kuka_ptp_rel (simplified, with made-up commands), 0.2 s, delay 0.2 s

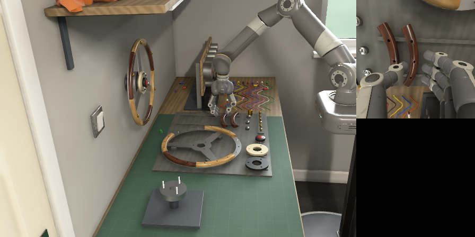R joints 44 44 26 97 -38 50 -19, 593 -238 69, 3 0 -100, 100 -1 3, 28, tips 0 -27 176, 30 25 178, 0 24 178, -30 24 178. Torso joints 811. Base. Camera 473 1546 879, 18 -89 -43, -98 -17 -6

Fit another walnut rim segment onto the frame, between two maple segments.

PTP_REL {A1 -0.39, A2 1.36, A3 -0.66, A4 -0.17, A5 -0.18, A6 -1.44, A7 0.71}
GRIP(28.9)
